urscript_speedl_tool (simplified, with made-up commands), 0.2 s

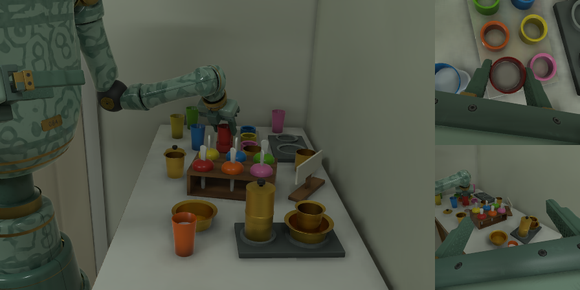R -234 158 660, 75 7 66, 64 -35 -69, 110. L 32 433 1287, 24 83 51, 90 1 -45, 47. Base. Camera 1326, 1 35 94, 100 -2 0

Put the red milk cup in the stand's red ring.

right: speedl(in_tool([0.000, 0.000, 0.000, 0.00, 0.00, 0.00]), a=5)
right: rq_move(0)
left: speedl(in_tool([0.000, 0.000, 0.000, 0.00, 0.00, 0.00]), a=5)
left: rq_move(150)
set_base([0.000, 0.000, 0.00])
